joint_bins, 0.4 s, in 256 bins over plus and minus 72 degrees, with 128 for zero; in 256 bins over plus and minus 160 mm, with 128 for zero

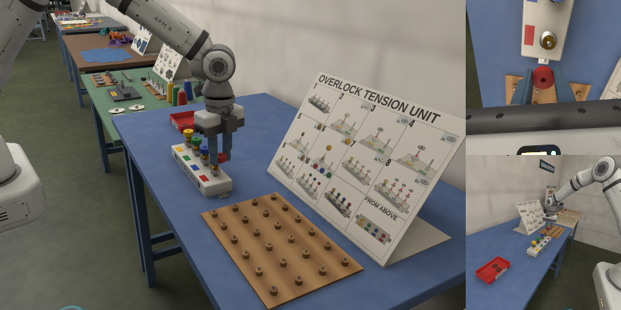R joints 36 35 93 0 52 -128, 526 -333 104, 0 0 -100, 100 4 0, 27. Torso joints 530. Camera 79 -982 497, 54 72 -44, 80 -60 -1

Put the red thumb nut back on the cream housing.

122 126 133 128 125 69 1 128
